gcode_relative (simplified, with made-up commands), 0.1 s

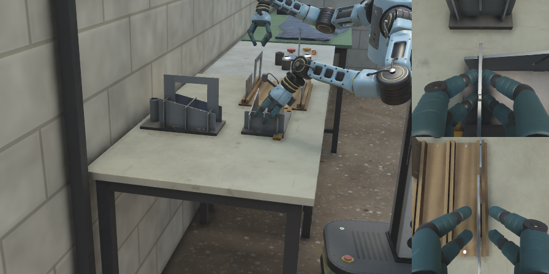R 550 -322 200, 5 47 -88, 99 -10 0, 21, tips 19 -19 131, 19 19 131, -19 19 131, -19 -19 131. L 504 284 50, 60 -4 -80, -10 -100 -2, 0, tips 18 7 130, 19 -8 131, -19 -8 131, -19 7 131. Base. Camera 452 1984 597, 13 -93 -35, -99 -14 1

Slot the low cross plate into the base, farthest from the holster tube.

T1 G91 G1 X-0.1 Y-0.3 Z-0.1 A0.0 B0.0 C0.0 S21.8
T2 G91 G1 X0.2 Y-0.3 Z0.2 A0.0 B0.0 C0.0 S4.5
T2 M100 (thumb) 0.0 2.6 0.1
T2 M100 (index) 0.0 -2.7 0.2
T2 M100 (middle) 0.0 -2.6 0.2
T2 M100 (ring) 0.0 2.5 0.2
